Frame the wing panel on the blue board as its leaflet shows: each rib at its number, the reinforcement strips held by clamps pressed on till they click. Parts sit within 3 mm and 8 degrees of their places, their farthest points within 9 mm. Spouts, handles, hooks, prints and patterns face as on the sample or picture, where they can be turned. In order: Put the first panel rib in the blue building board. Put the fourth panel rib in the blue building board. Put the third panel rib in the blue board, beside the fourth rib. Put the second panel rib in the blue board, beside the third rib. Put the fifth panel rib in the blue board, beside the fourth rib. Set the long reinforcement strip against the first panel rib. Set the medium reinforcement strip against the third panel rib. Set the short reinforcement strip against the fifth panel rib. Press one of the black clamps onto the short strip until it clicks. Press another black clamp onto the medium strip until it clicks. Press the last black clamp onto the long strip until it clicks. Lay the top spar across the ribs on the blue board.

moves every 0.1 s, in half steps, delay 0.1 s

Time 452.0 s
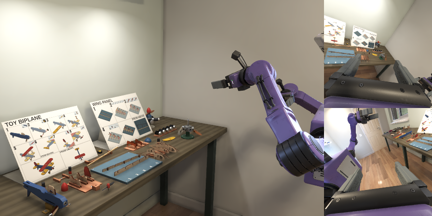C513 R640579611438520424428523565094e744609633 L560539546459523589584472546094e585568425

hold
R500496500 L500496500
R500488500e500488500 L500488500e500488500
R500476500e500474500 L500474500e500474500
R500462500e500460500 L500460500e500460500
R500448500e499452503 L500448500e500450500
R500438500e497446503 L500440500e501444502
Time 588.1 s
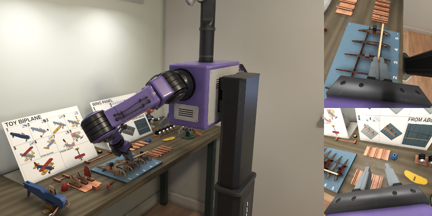C513 R497621670429570512516499599040e609546681 L460642591535578552583500444005e447570483

L500504500
L499510498
L499514498
L499516498
L500514500
L500514500503500501500
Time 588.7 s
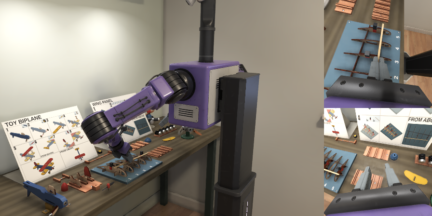C513 R497621670429570512516499599040e609546681 L460644590535578552583500444005e447570484

L500514500504500505500
L500514500508500510500
L500512500508502512500
L499510498507502513500
hold
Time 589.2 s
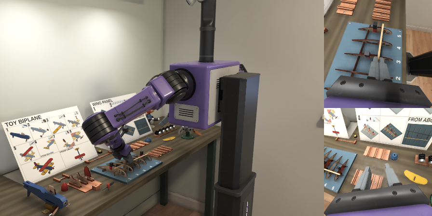C513 R497621670429570512516499599040e609546681 L460645590531577556583507444005e447571483

L499510498501500504500
L499506498
L499504498
hold
hold
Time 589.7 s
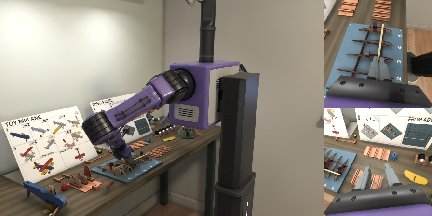C513 R497621670429570512516499599040e609546681 L460645590529577557582510444005e448570482

L499502498500500500510
hold
hold
hold
L501498502
L501490502
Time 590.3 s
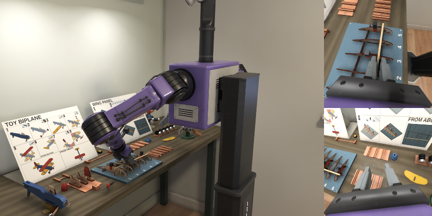C513 R497621670430570512516499599040e609546681 L460645590529577557582510444015e448570482

L500476500500500500540
L498452501499496498540
L494434496499490498534
L481428477501480496500
L464436451502472495500
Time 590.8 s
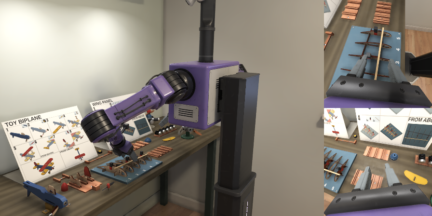C513 R497621670430570512516499599040e609546681 L460639590529577557584509446060e447567480

L443452425502468495500
L432464405502466493500
L425474397504466492500
L422476396504464492500
L422478396504464494500
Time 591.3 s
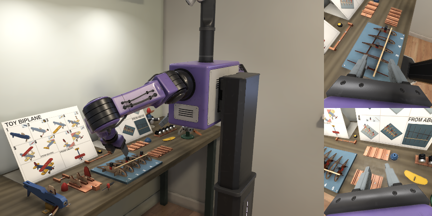C513 R497621670429570512516499599040e609546681 L450629577519575563593506464060e455553465

L422478394502464495500
L422478394504466494500
L422478394504466494500e551442469
L426478399505466496500e546448475
L431480408505468496500e538456482
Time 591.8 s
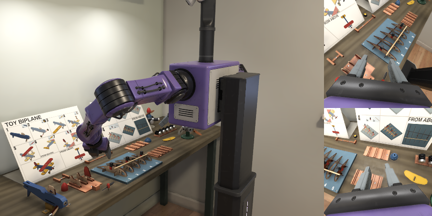C513 R497621670429570512516499599040e609546681 L433624555505573568599503490060e466538454

L444484427503474497500e529474487
L459490445503482497500
L476494468501490497500
L488496483
L496498495500498500500
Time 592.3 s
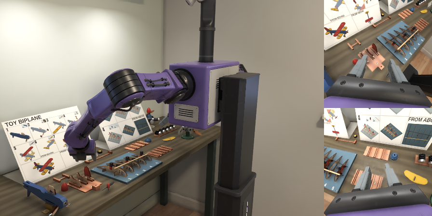C513 R497621670429570512516499599040e609546681 L420620537493571570600500510060e473532451

hold
hold
hold
hold
hold
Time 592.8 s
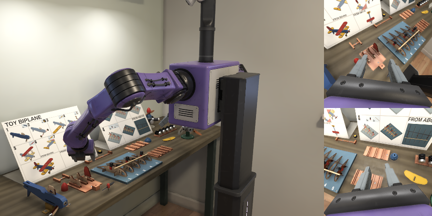C513 R497621670429570512516499599040e609546681 L419620537492571570599500511060e473532451

hold
hold
hold
hold
hold
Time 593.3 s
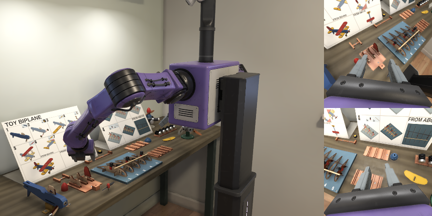C513 R497621670429570512516499599040e609546681 L419620537492571570599500511060e473532451

done
